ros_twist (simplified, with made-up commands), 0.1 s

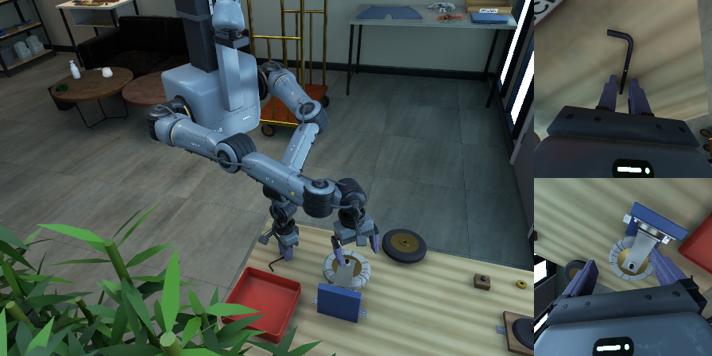R 729 -73 196, 15 8 -99, -43 -89 -14, 94. L 470 -110 15, 0 0 -100, -97 23 0, 24. Base. Camera 1129 -689 1014, -62 50 -60, 66 75 -7

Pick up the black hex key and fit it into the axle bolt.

right_twist: {linear: {x: 0.000, y: 0.000, z: 0.000}, angular: {x: 0.00, y: 0.00, z: 0.00}}
right_gripper: {position: 0.094}
left_twist: {linear: {x: 0.003, y: -0.003, z: -0.011}, angular: {x: 0.00, y: 0.00, z: 0.00}}
left_gripper: {position: 0.024}
cmd_vel: {linear: {x: 0.000, y: 0.000}, angular: {z: 0.00}}
